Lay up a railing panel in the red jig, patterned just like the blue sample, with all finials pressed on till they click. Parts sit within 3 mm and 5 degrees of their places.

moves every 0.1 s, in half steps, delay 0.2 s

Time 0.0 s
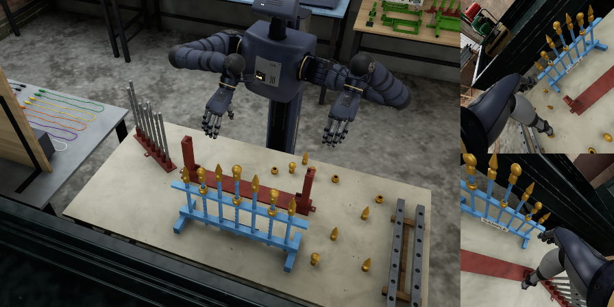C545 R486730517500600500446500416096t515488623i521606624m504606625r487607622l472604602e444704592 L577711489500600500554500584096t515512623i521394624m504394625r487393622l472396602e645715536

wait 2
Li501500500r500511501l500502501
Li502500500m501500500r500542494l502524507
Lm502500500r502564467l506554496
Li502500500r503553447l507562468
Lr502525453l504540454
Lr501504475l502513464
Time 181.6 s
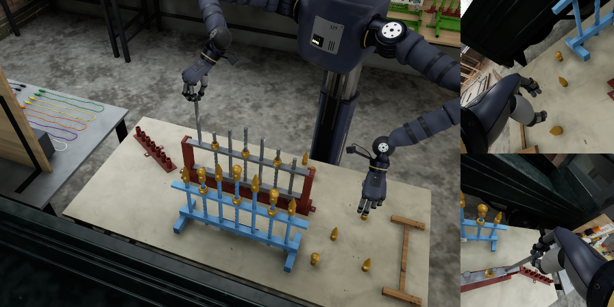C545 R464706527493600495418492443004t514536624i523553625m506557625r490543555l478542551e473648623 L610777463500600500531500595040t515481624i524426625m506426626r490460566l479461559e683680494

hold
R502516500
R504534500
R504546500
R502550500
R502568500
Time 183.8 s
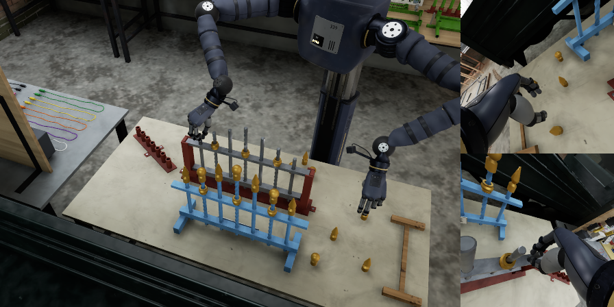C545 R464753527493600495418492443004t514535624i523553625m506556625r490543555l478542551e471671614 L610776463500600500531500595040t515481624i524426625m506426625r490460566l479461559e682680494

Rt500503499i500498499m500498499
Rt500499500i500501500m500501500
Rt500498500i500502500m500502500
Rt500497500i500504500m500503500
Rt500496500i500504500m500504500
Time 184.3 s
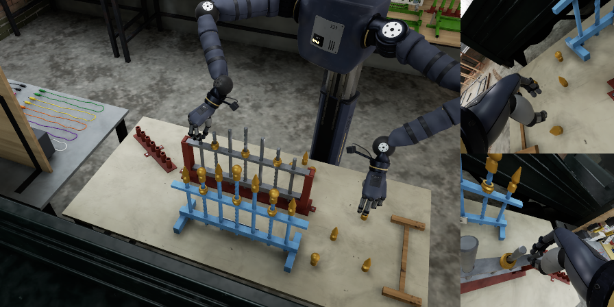C545 R464753527493600495418492443006t514534624i524554625m506558625r490543555l478542551e471671614 L610776463500600500531500595040t515481624i524426625m506426625r490460566l479461559e682680494

Rt500495500i500508500m500506500r500499504l500498504
Rt501497500i500507500l500499503
Rt501499500r500498507l501498506
Rr500499503l500499503
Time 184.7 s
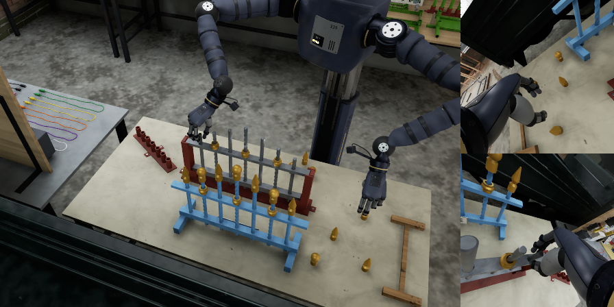C545 R464753527493600495418492443018t514529624i524562625m506564625r490542558l478540553e471671614 L610776463500600500531500595040t515481624i524426625m506426625r490460566l479461559e682680494

Rl500500503
Rr500500502l500500502
Rr500500503
Ri500501500
Rr500500502l501500501
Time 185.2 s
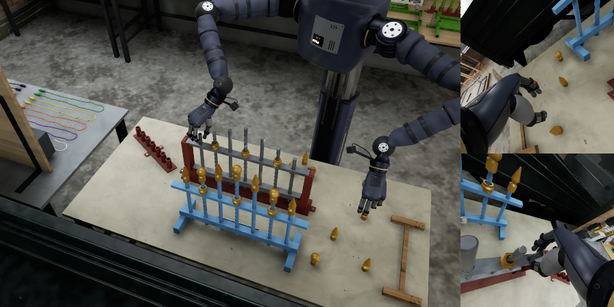C545 R464753527493600495418492443020t515529624i524564625m506565625r490541563l478540558e471671614 L610776463500600500531500595040t515481624i524426625m506426625r490460566l479461559e682680494

R500494500r500500502 L500500496t500499500m500501500
R498470500l500500501 L501498472498498500500t501494499i500503499m500503499r500500499
R498442500t500495500i500505500m500504500 L500498444t500498500i500502500m500502500r500499500
R492432506500502500500t500490500i500510500m500510500 L501504420498498500500t500494499i500503500m500503499r500500499
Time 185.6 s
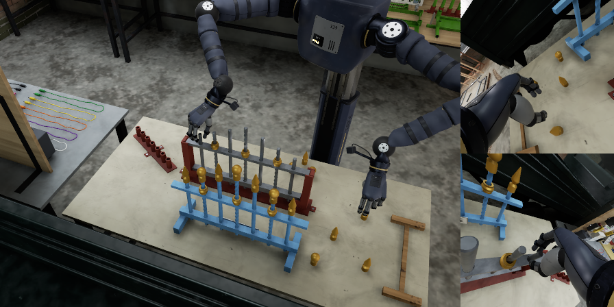C545 R464752527493600495418492443020t515529624i524564625m506565625r490541566l479540559e471671614 L610777462500600500531500595040t515481624i524426625m506426625r490460566l479461559e682680494

R482432513502504500500m500509500 L501512406496498502500t500501500i500500501m500500501r499500500
R459430525502508498500 L499516400496496502500
R439428538502512496500 L499520400494496500500m500499500
R428430548502512496500 L497526404494496500500
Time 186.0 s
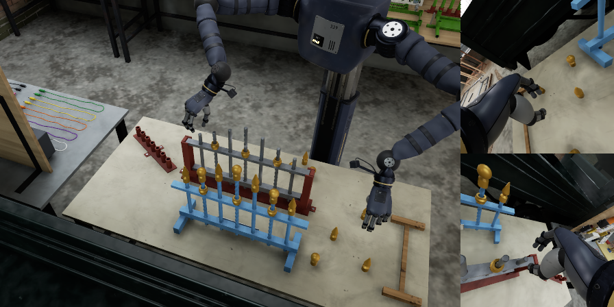C545 R460736530493600496417492446039t515520624i524574625m506574625r490541566l478540559e470662621 L610779441499600498529502596034t515477624i524428626m506428626r490460566l479461559e677683491

R424434555502510496500e498466556 L499532412494496502500
R422438557504508496500 L500534434r501500500
R420442557504508496500 L503534458
R418446557502508496500 L501522480
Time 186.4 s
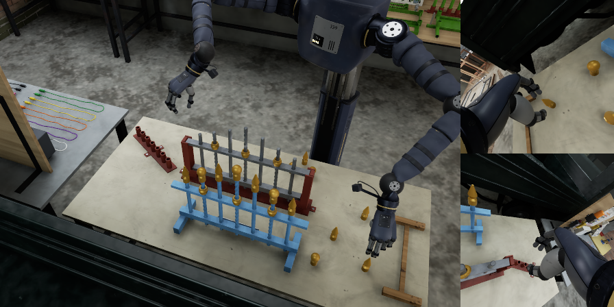C545 R446723539496600497413495452040t515519624i524574625m506574625r490541566l478540559e470656630 L609784424498600495526505596035t515478624i524427626m506428625r490460566l479461559e669687488

R416450559502510496500 L500506494498498500500
R414456561502512496500
R416460557502512498500
R430470546502508498500
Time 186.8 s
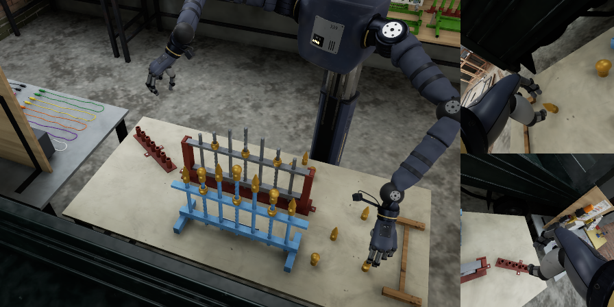C545 R426711554499600499409499459040t515519624i524574625m506574625r490541566l478540559e470653642 L609788420498600494526506596035t515478624i524427626m506428625r491460566l479461559e665691486

R449482534
R473492519
R490498508500502502500
hold
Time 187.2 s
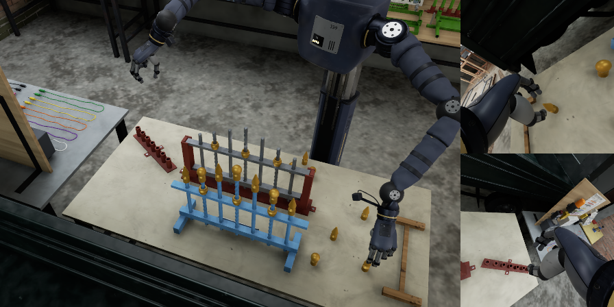C545 R415706561501600500408501462040t515519624i524574625m506574625r490541566l478540559e470653645 L609788420498600494526506596035t515478624i524427626m506428625r491460566l479461559e665691487

hold
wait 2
R500500498
hold
hold
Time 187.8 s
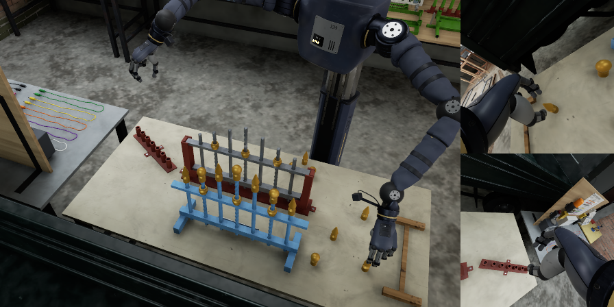C545 R415706562500600500407500462040t515519624i524574625m506574625r490541566l478540559e470654645 L609788420498600494526506596035t515478624i524427626m506428625r491460566l479461559e665691487

hold
L500524500
R500500500 L500550500
L500564502
